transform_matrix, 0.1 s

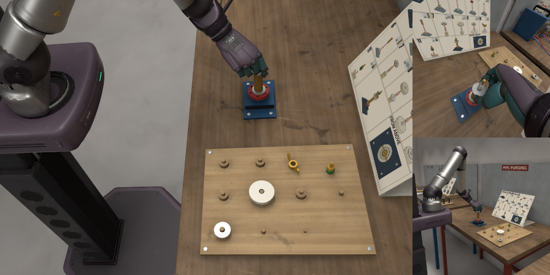R 527 183 973, 27 20 -94, 61 -80 0, 18, tips 15 24 124, 15 70 125, 7 45 63, -10 42 56, -22 42 51. Base. Camera 519 -558 1689, -13 59 -80, 99 5 -13
matrix: 0.747 0.606 0.274 0.527 0.571 -0.795 0.204 0.183 0.341 0.004 -0.940 0.973; gripper: 0.018; thumb: 0.015 0.024 0.124; index: 0.015 0.070 0.125; middle: 0.007 0.045 0.063; ring: -0.010 0.042 0.056; little: -0.022 0.042 0.051
base: 0.000 0.000 0.000

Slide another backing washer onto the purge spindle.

matrix: 0.747 0.607 0.272 0.526 0.572 -0.795 0.203 0.182 0.339 0.004 -0.941 0.974; gripper: 0.004; thumb: 0.015 0.028 0.124; index: 0.016 0.067 0.125; ring: -0.011 0.042 0.056; little: -0.021 0.042 0.051
